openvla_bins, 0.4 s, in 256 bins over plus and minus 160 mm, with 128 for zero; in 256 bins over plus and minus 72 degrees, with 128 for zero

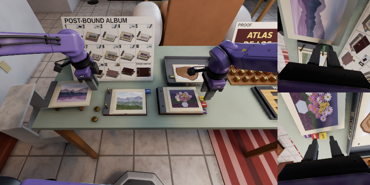R 299 5 601, 11 60 80, -1 -80 60, 35. L -194 -34 597, 11 59 80, -5 -80 60, 23. Base. Head 4 53. Camera 545, 0 -60 -80

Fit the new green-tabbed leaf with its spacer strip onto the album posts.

128 128 128 128 128 128 95 148 128 128 128 129 128 36 128 128 128 128 128
